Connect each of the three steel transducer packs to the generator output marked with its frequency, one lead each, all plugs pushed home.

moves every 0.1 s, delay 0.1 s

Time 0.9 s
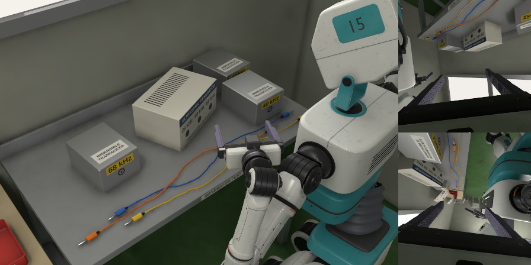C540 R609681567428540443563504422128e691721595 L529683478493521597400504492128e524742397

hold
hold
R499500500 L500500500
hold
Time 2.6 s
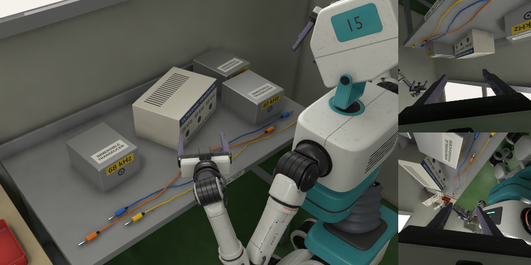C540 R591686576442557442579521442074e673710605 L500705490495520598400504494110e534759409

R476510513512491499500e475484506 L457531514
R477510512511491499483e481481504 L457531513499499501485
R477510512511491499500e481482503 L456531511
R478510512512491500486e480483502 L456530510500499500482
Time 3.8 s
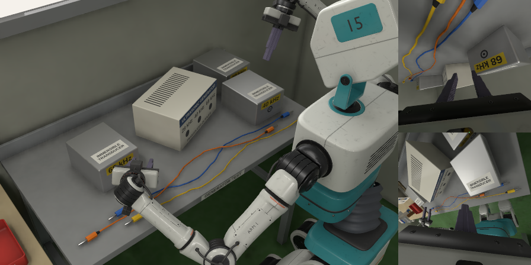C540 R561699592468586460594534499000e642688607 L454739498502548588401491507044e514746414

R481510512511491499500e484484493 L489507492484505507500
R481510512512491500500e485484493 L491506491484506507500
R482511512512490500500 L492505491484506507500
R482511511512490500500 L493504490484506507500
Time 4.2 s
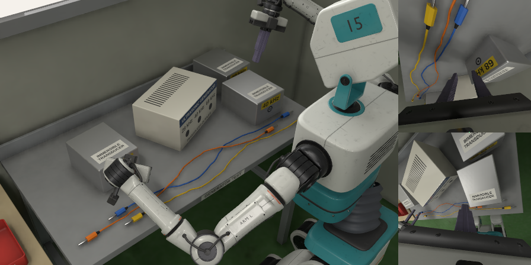C540 R553704597475592472593531519000e634681604 L450742495503569572403484519044e505733412

R482512511512491499500 L495504489484506507500
R482511512512491499500 L495503489484506507500
R482511512512491500500 L495502489484506506500
R482511511512490500500 L496501488484507506500
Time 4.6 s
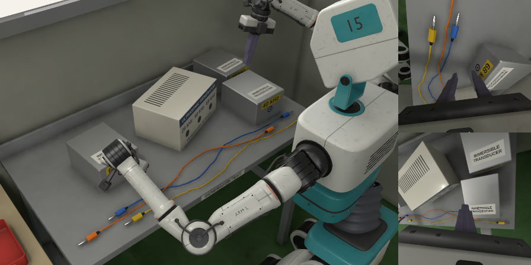C540 R545709602479597485589525538000e625678601 L447744490501585553407481532044e500723414

R483511511512490499500 L497501488484507507500e492483507
R484511511512491500500 L497501488484506507500e494483504
R485512512512491500500 L497501487484506507500e494484505
R484513511512490499500 L498501488484506507500e495485504
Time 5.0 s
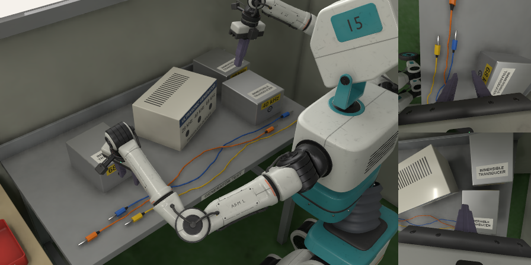C540 R537714607481598500582516555000e619677598 L446744484496595530413482546044e496716417

R484512511512490499500 L498501488484506507500e495485505
R485512511511490500500 L498501487484507506500e496487505
R486513511511491500500 L498501487484507506500e497489504
R487513510512491500500 L498501488484506507500e497492505
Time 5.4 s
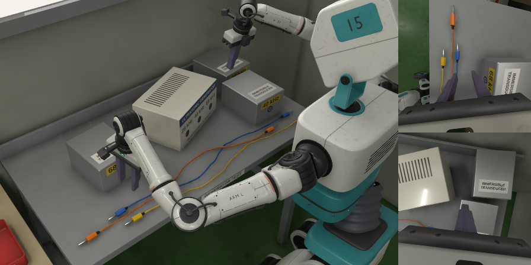C540 R530720612481597514573504569000e614678595 L445745479488599507420487559044e494710419

R488513510512490499500 L497502488484506507500e497494506
R489513510511490499500 L498504488484507506500e498494504
R490513509510492500500 L497505489485506506500e498494504
R492511507509493500500 L497506490487505505500
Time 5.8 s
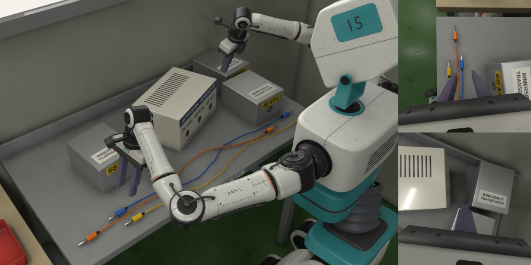C540 R525726617480594528562490578000e612680594 L444746473478596484428495569044e493706422

R495510505506495500500 L497507493491504504500
R497509504 L497508495495502502500
R498506503 L498506497
R499502501500500500500 L499502499499500500500
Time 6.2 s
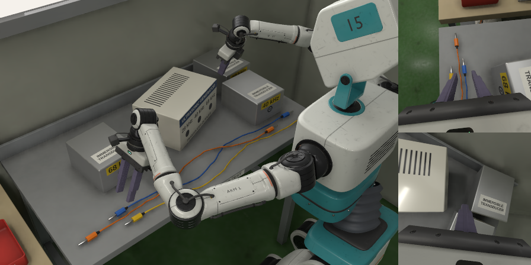C540 R523730619478592533557485581000e612682595 L443749470472592474431500572044e492706423

hold
hold
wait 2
R499505502
R497512505
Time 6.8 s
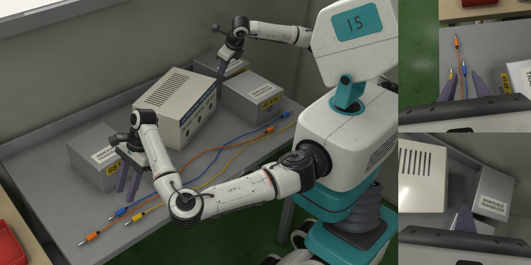C540 R523730619478592533557484581000e611683595 L442749470472592473431500572044e492707423

R495522507
R493529509
R493533511
R494531511
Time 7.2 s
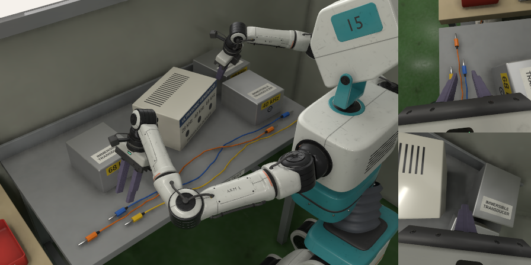C540 R521739622478592533557485581000e610687595 L442749470472592473431500572044e492707423

R498523510
R503514509
R506506507
R506502504
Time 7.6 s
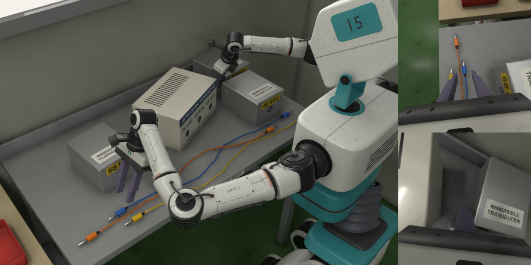C540 R520749627478592533557484581000e609692595 L442749470472592473431500572044e492707423

hold
R503500502
L501500500
hold
R503500503
R505500504
R507500505
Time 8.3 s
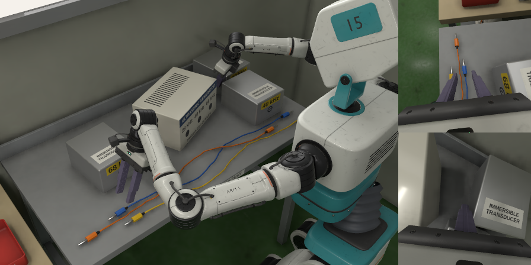C540 R521750627478592533557485581000e610693596 L443749470472592473431500572044e492707423

R509500506
R511500508
R511501509500501499500
R512501510
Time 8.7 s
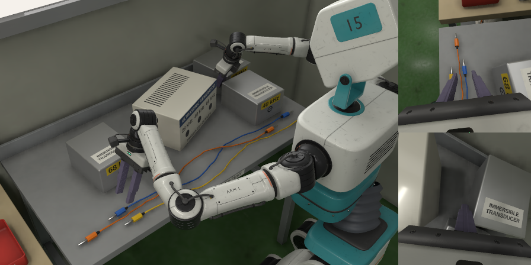C540 R522750627477592533556485581000e612693597 L442749470472592473431500572044e492707423

R512501511500501498500
R512502511
R509501510
R508501509
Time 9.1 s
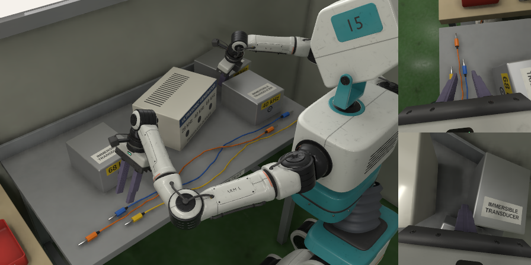C540 R525750629479592533557484581000e613692598 L443749470472592473431500572044e492707423

R509501510
R511501511499501499500
R511502511
R508501510
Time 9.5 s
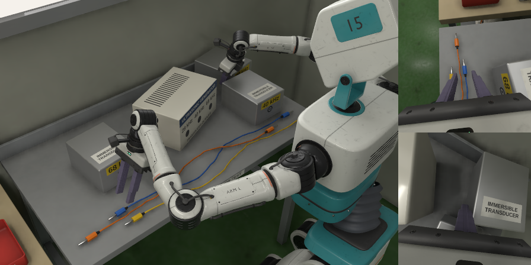C540 R527750630479592532557484581000e615692599 L443749470472592473431500572044e492707423

R508501510
R510501511500501499500
R511502512
R511502512
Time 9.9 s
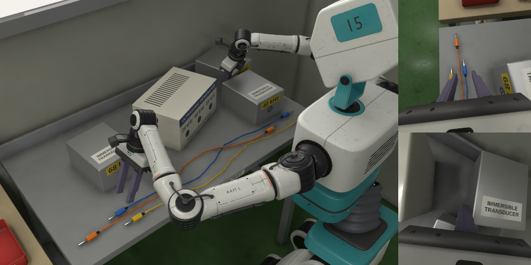C540 R528750631479593531556485581000e616692599 L442749470472592473431500572044e492707423

R512502513501501498500
R513502513
R513502514
R513502514501501498500
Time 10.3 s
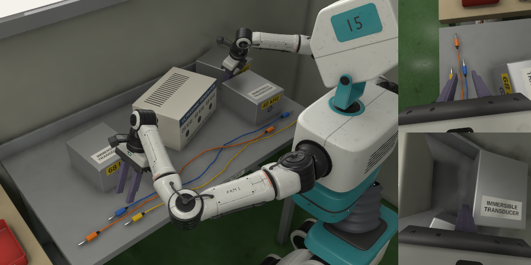C540 R529750632479593530556486582000e618692600 L442749470472592473431500572044e492707423

R510502512501501498500
R511502513
hold
R510502513
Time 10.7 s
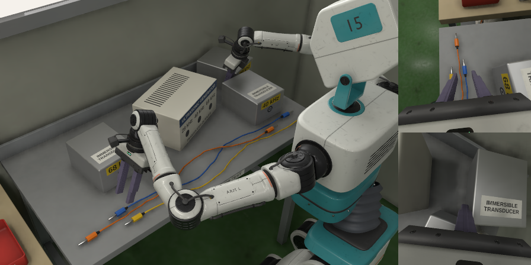C540 R531750632480594529556487582000e619692601 L442749470472592473431500572044e492707423

hold
hold
hold
R510503514
R512503515
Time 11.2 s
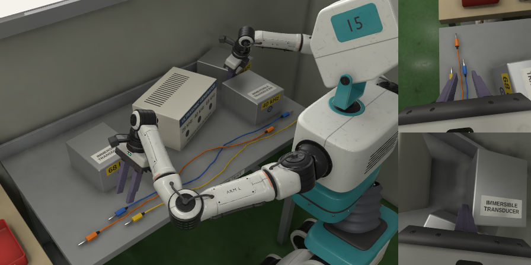C540 R532750633480594529555487582000e619692601 L442749470472592473431500572044e492707423

R513503517
R514503518
R514503518
R513503519
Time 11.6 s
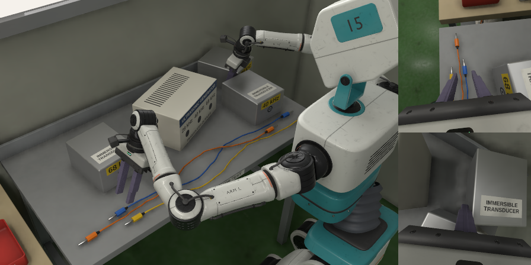C540 R533749633479594528555487583000e621693602 L442749470472592473431500572044e492707423

hold
R511503518
hold
hold
R502500509
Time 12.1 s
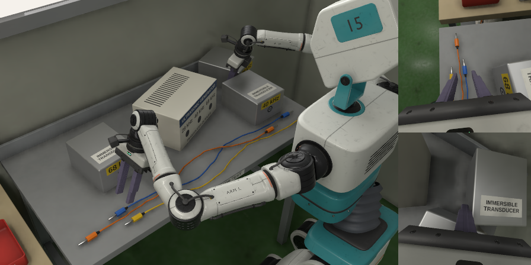C540 R534749633479594528554487583000e622693602 L442749470472592473431500572044e492707423

R496496501
R495488499
R497479498
R501470494501502500500 L500500498
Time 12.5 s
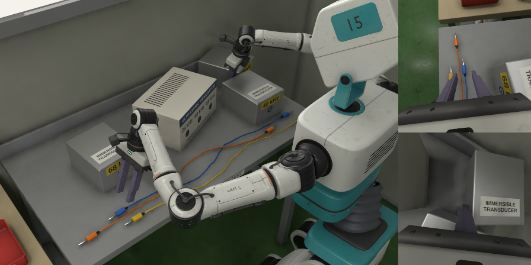C540 R533747634482593530557485581000e619691601 L443749471472592473431500573044e492707423

R504463491501505501500
R509466488501510502500
R515474485501516503500
R519483483501518504500 L500500502
